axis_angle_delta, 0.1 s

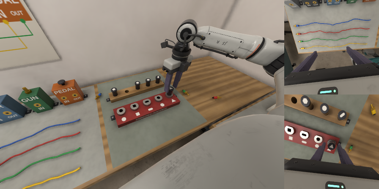R 412 -355 87, 0 0 -100, 10 -99 0, 52. L 365 474 282, 0 0 -100, 0 -100 0, 128. Base. Head -28 46. Camera 141 -38 440, 61 -32 -72, -47 -88 0

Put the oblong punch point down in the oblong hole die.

right position: 2.3 -0.1 1.8; rotation: 0.00 0.01 -1.00 2.8
left position: 0.0 0.0 0.0
base: 0.0 0.0 0.0
